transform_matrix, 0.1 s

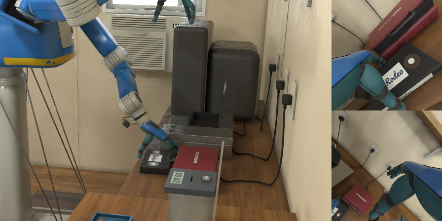R 530 -211 531, 0 0 -100, 100 0 0, 96, tips 15 -12 123, 21 106 124, 4 106 125. L 488 -136 24, 0 0 -100, -100 3 0, 96, tips 15 18 120, 21 -111 121, 4 -112 122. Base. Camera 613 -1689 630, -6 96 -26, 100 7 3
right matrix: 0.000 1.000 0.001 0.530 1.000 0.000 0.000 -0.211 0.000 0.001 -1.000 0.531; gripper: 0.096; thumb: 0.015 -0.012 0.123; index: 0.021 0.106 0.124; middle: 0.004 0.106 0.125
left matrix: -0.031 -1.000 0.003 0.488 -1.000 0.031 0.005 -0.136 -0.005 -0.003 -1.000 0.024; gripper: 0.096; thumb: 0.015 0.018 0.120; index: 0.021 -0.111 0.121; middle: 0.004 -0.112 0.122
base: 0.000 0.000 0.000

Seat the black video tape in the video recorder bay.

right matrix: 0.000 1.000 0.000 0.531 1.000 0.000 0.000 -0.211 0.000 0.000 -1.000 0.530
left matrix: -0.030 -1.000 0.003 0.488 -1.000 0.030 0.004 -0.135 -0.005 -0.003 -1.000 0.022; index: 0.021 -0.112 0.121; middle: 0.004 -0.112 0.123
